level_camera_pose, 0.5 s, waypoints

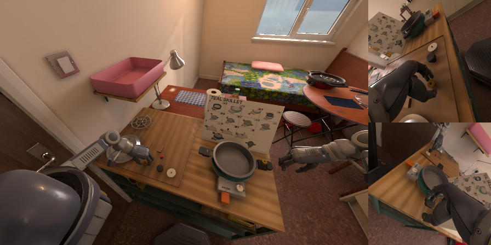R 466 518 245, 0 100 0, -95 0 30, 40, tips 15 19 124, 24 74 125, 6 75 125, -10 40 66, -21 39 60. L -220 641 338, 0 100 0, -100 0 -6, 29, tips 15 -24 124, 24 -68 125, 6 -67 125, -10 -40 66, -22 -39 60. Base. Camera 674, 0 69 72, 100 0 0
R617629311500600500405500530040t500500500i500500500m500500500r500500500l500500500 L445660335500600500400500494029t500500500i500500500m500500500r500500500l500500500 B500500500

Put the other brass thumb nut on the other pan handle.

R602635326500600500400500491040 L445661335500600500400500494015t500495500i500508500m500508500
